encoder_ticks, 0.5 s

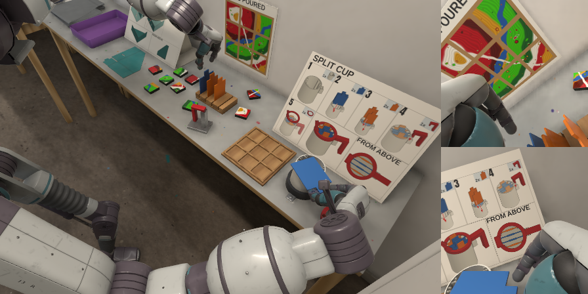R joints 55 12 -8 83 56 -77 15, 822 -76 110, -19 68 -71, 97 23 -5, 25, tips 21 27 153, 22 89 154, 9 54 93. L joints 68 81 -58 131 42 -100 92, 518 473 160, -17 13 -98, -66 -75 1, 26, tips 21 -26 153, 22 -90 155, 9 -54 93. Torso joints 482. Base. Camera 526 -451 746, 3 65 -76, 100 -5 0
2672,2188,1956,2998,2681,1173,2216,25,21,27,153,22,89,154,9,54,93,2826,2968,1387,3542,2526,905,3090,26,21,-26,153,22,-90,155,9,-54,93,482,0,0,2048

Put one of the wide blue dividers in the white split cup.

2672,2188,1956,2998,2681,1173,2216,13,22,35,153,23,81,155,8,55,93,2826,2968,1387,3542,2526,905,3090,26,21,-26,153,22,-90,155,9,-54,93,482,0,0,2048
